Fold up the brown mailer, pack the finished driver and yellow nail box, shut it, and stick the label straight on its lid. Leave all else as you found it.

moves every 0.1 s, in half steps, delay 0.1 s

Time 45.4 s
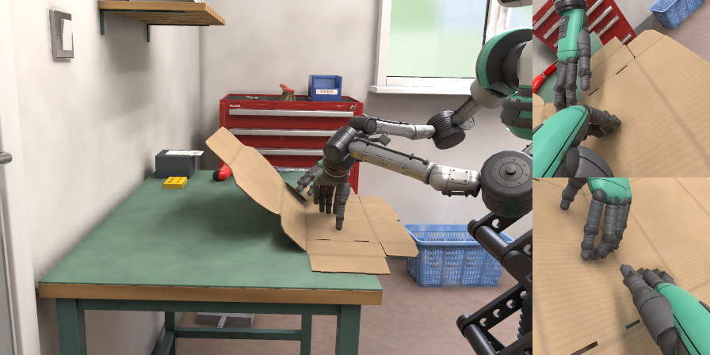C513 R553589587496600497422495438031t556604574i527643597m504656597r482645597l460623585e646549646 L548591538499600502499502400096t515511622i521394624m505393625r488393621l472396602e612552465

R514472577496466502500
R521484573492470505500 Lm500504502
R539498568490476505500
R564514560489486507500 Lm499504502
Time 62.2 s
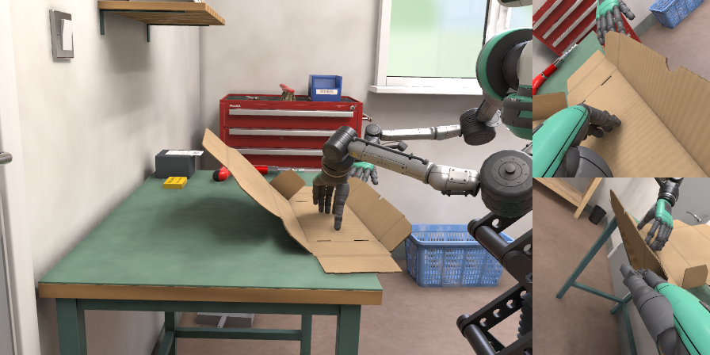C513 R576597621491597477465475410029t556604574i527643597m504653602r483644598l460623585e665548651 L548591538498600502499502400096t514511622i521394624m504391625r488393621l472396602e612551465

R429452471508476498500r500500501
R439460449508472498500r499500501 Lm500504502
R454470433511468497500r499501499
R476486427513468498500m500502498
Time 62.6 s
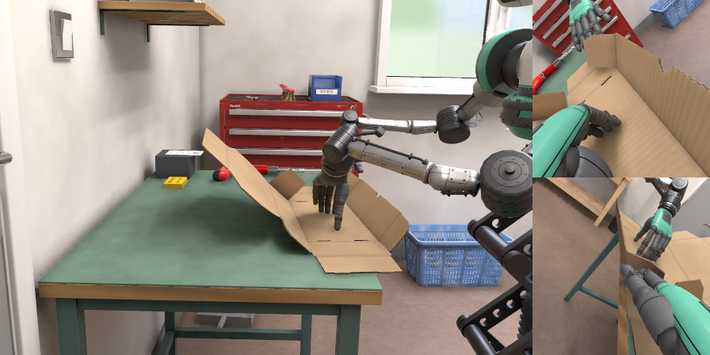C513 R563588614497598481483481403028t556604574i527643597m504652604r483644599l460623585e645548647 L548591538499600502499502400096t514511622i521394624m504392625r488393621l472396602e612551465

R496502430513470498500m501502497r500501498 Lm500505502
R509518442509476501500m501502497
R513528459506482501500m501500500
R510528476503490499500
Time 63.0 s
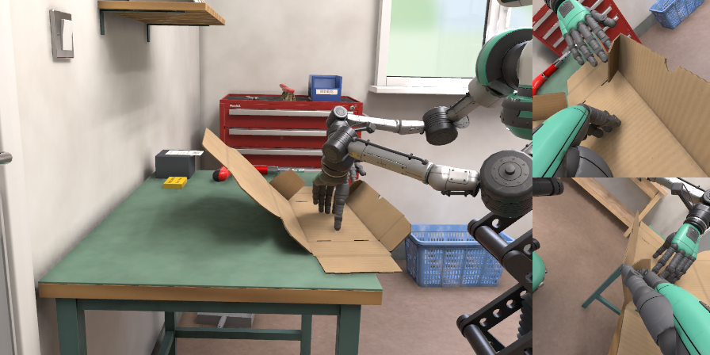C513 R563589601500599489503489401029t556604574i526643597m504654601r482645597l460623585e640549643 L548591538499600503498503400096t514512622i521394624m504392625r488393621l472396602e612551465

R507520488i501500500m500500501 Lm500506501
R505512496
R502506501i502500501
R491488518497506501500 Lm500507502
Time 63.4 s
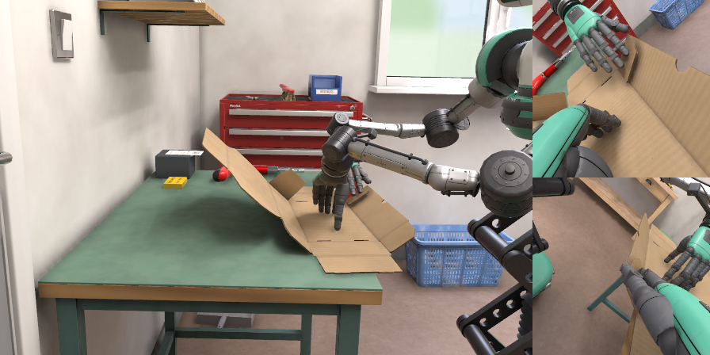C513 R565593599501599489505489401030t556604574i526644596m505654602r482645597l460623585e640550642 L548591538499600502498502400096t514512622i521394624m504392625r488393621l472396602e612551465

R480464541495514501500i502499501
R482454561493524500500i501498503
R494460569493530500500i500499500
R502476550493524500500i499500499 Lm501508502
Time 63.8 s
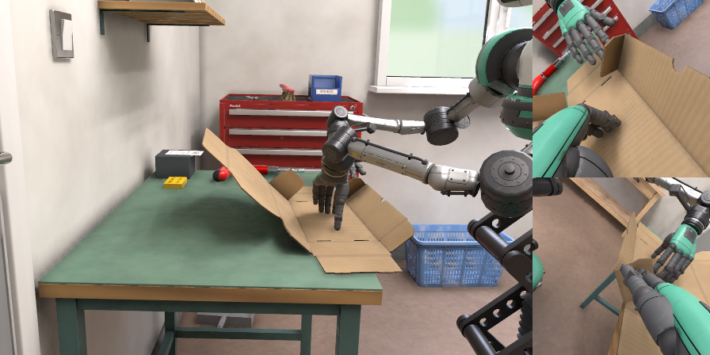C513 R562586607499599485493485401029t556604574i528643598m504654602r482645597l460623585e643547647 L548591538499600503498503400096t514512622i521394624m504392625r488393621l472396602e612551465

R502490524497512501500
hold
Lm501508502
hold
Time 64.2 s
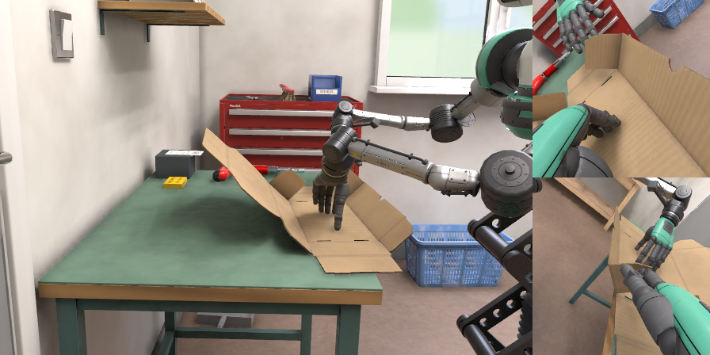C513 R562584612497598483485483403029t556604574i527643597m504654602r482645597l460623585e646547648 L548591538499600503499503400096t514512622i521394624m504392625r488393621l472396602e612551465

Lm500509502
hold
hold
hold
Lm501510503
hold
Lm501510502
hold
hold
hold
Lm501510502
hold
hold
Lm501511502
hold
hold
hold
Lm500511502
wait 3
Lm501512502
hold
hold
R491498511503510499500
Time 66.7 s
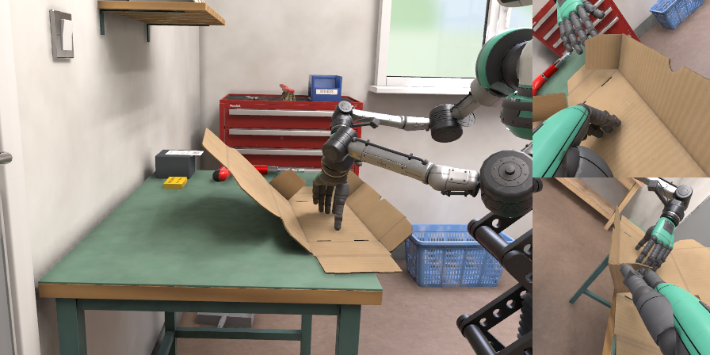C513 R562584612497599483485483403029t556604574i527643597m504654602r482645597l460623585e646547648 L548591538499600503498503400096t514512622i521394624m504393625r488393621l472396602e612552465

R481496528507524497500
R473494540509534496500
R472494542512536496500
R473494540512536496500
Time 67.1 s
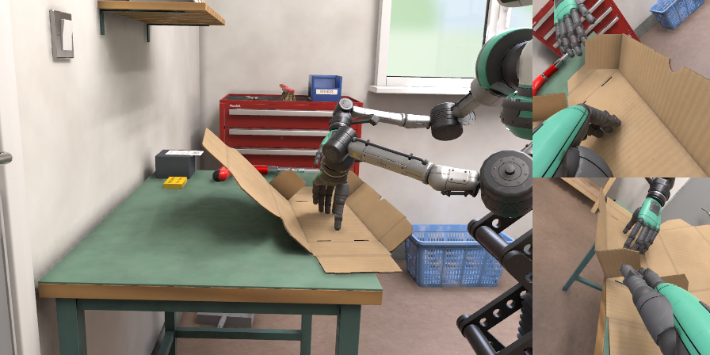C513 R558583620497599490465489407029t556604574i527643597m504654602r482645597l460623585e647545650 L548591538499600503499503400096t514512622i521394624m504393625r488393621l472396602e612552465

R473492540512536496500
R467496531512536496500
R460502516510536495500
R454508503510536492500
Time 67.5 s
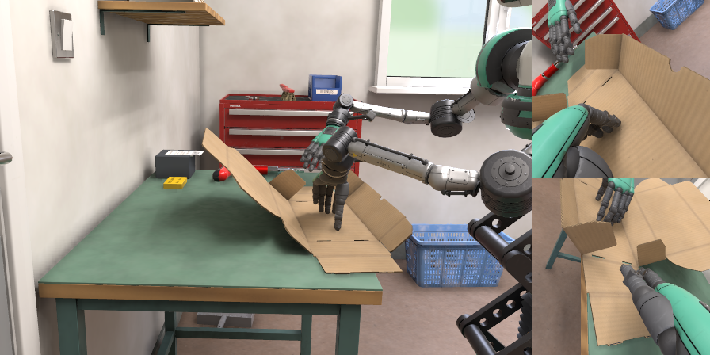C513 R552582626500600498442498419029t556604574i527643597m504654602r482645597l460623585e645543651 L548591538499600503499503400096t514512622i521394624m504393625r488393621l472396602e612552465

R451510496511534490500 Lm501512502
R450512493511534490500
R449512492511534490500
R453520493510532492500 Lm501513502
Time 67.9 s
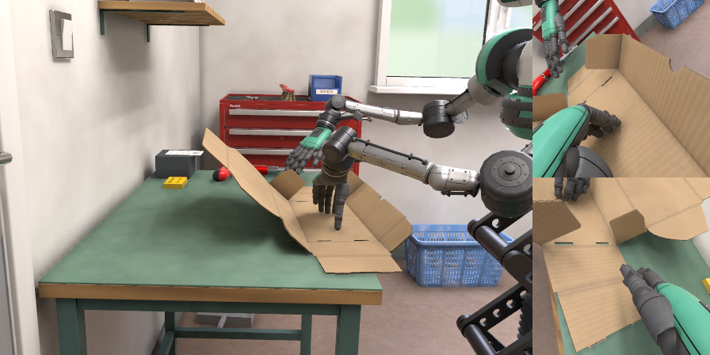C513 R542584626508600504424509436029t556604574i527643597m504654602r482645597l460623585e637543647 L548591538499600503499503400096t515512622i521394624m504393625r488393621l472396602e612552465

R460532492509526494500
R477544495507516497500 L506518494
R494548499 L506516494
R518538501502502501500 L506514494
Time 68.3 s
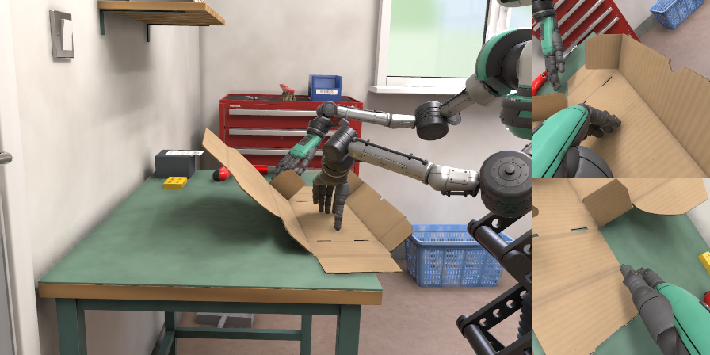C513 R537592625512599507416514447029t556604574i527643597m504654602r482645597l460623585e633545643 L548591538499600503499503400096t515512622i521394624m504394625r488393621l472396602e612552465

R539518500500502500500 L506514494497502498500
R548502501500506500500m500499501e549498532 L510514495497504498500m501512501
R548502501500508500500m500499501 L512516496497508498500
R545502499500508500500 L515516495495510497500m501509501
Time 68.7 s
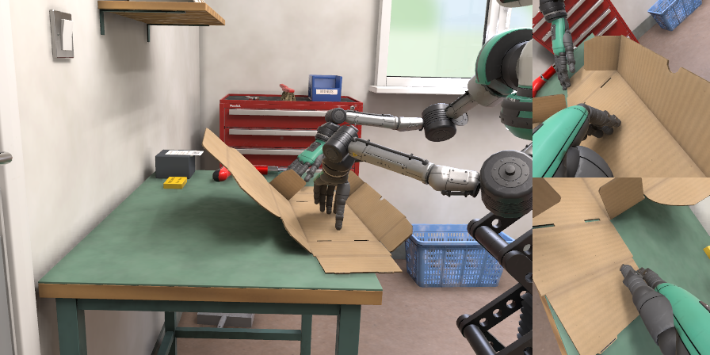C513 R546594625511599507414513450030t556604574i527643597m504655600r482645597l460623585e642545648 L549591538499600503496503400096t516511622i521394624m504399625r488393621l472396602e612552465

R545502499499510497500m501498502 L513516494495510497500m501506501
R545504499499510497500m501497503 L515516495498512496500t502498500m502504501
R543502498499510497500m501498502 L516516496497512498500m502502502
R526494499m501496504 L514518497497508498500m502500502
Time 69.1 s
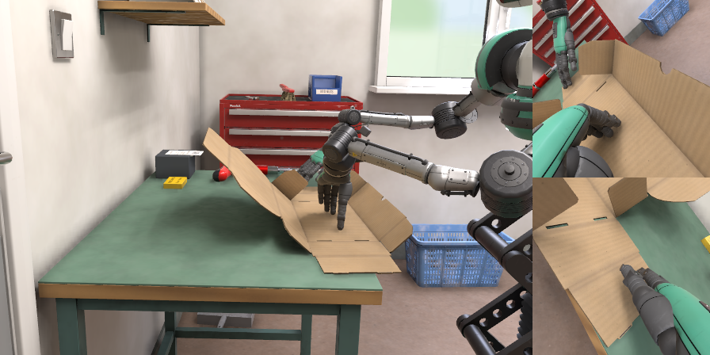C513 R555594625512599506411513456030t556604574i527643597m504655599r482645597l460623585e651544652 L551591538499600503489503401096t516510622i521394624m503401625r488393621l472396602e612552465

R504480500501504498500 L509520496m503498502
R504460500 L507522497m504497501
R524440498m500501500 Lm504496501
R529450499 Lt501499500m504494500
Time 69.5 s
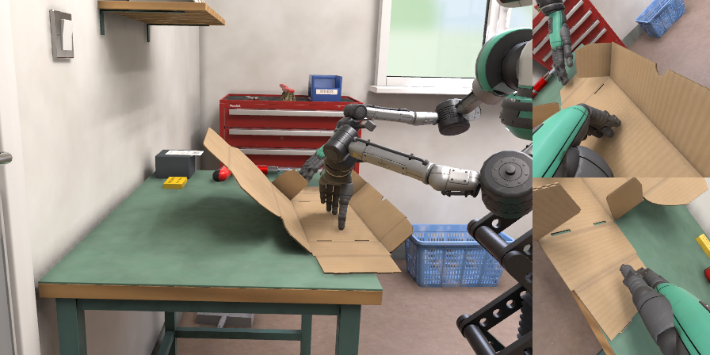C513 R558586625512599506410513458029t556604574i527643597m505652603r482645597l460623585e654540655 L551591538498600503488503401096t517509622i521394624m503400626r488393621l472396602e612552465

Lt500499500m504493500
R502498501 Lm504493500
Lm503493500
hold
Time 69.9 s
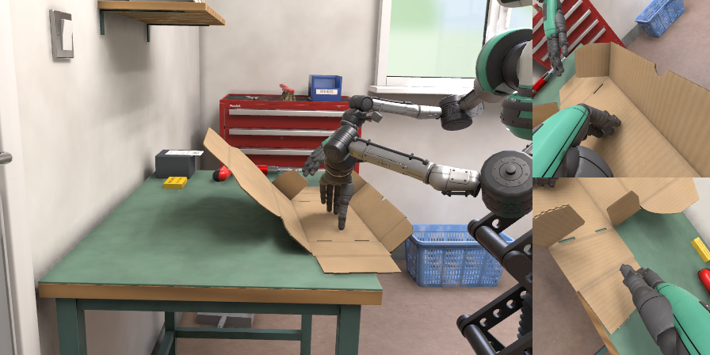C513 R560583625512599506410514458029t556604574i527643597m505653602r482645597l460623585e655539657 L551591538499600503488503401096t516509622i521394624m505397626r488393621l472396602e612552465

Lm502493500
Rm499500499 Lm501493500
R499500502 Lm501493500
Rm500500499 Lm501493500
hold
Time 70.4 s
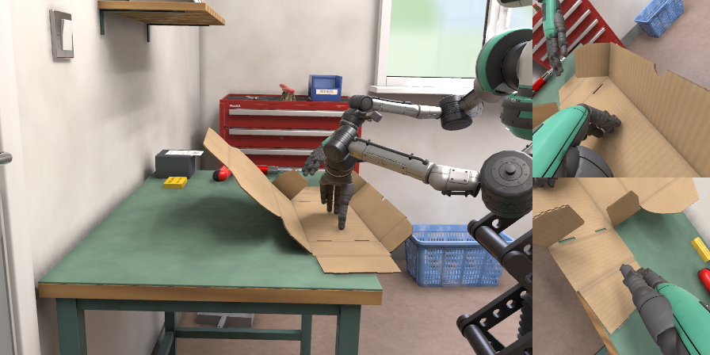C513 R560583625512599506410514458029t556604574i527643597m504653602r482645597l460623585e655539657 L551591538499600503487503401096t516509622i521394624m505394626r488393621l472396602e612552465

R497500501 L505522499498502496500m500493500
hold
hold
Lm499498499
hold
